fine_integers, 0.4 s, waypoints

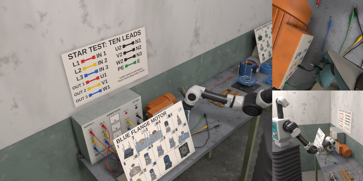R 595 -232 75, 68 55 -49, -24 -46 -85, 0, tips 18 37 106, 19 56 107, 6 45 63, -10 43 55, -22 42 51. Base. Camera 342 872 1004, 32 -79 -52, -94 -32 -9
59530,-23227,7491,-20278,7136,-6551,0,1847,3679,10599,1897,5594,10689,640,4534,6256,-986,4337,5537,-2171,4181,5058,0,0,0

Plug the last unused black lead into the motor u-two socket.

59864,-22665,5073,-19965,7794,-6480,0,1897,4582,10153,2142,4496,9940,639,4535,6198,-997,4361,5499,-2152,4231,5011,-2,-1,-2
